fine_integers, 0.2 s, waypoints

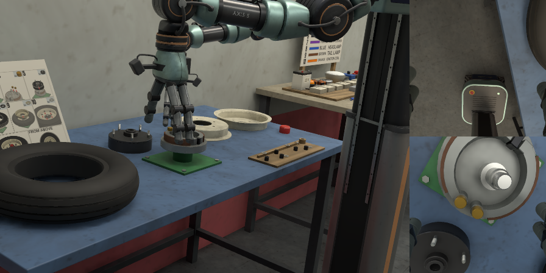R 350 -404 129, 4 8 -100, 51 85 9, 126, tips 0 -72 146, 12 71 147, -12 70 147. L 638 91 256, 0 0 -100, 0 -100 0, 126, tips 0 75 145, 12 -74 147, -12 -74 147. Base. Camera 1133 990 528, -53 -81 -27, -85 52 9
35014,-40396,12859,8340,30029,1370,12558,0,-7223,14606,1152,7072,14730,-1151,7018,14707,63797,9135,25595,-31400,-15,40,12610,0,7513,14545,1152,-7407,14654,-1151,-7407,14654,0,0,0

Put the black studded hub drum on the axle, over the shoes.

35475,-41313,12692,9738,29600,1204,10577,0,-6090,14552,1152,5987,14669,-1152,5906,14651,63813,9142,25582,-31402,-18,22,12610,0,7516,14543,1152,-7410,14652,-1152,-7410,14652,-2,-1,1
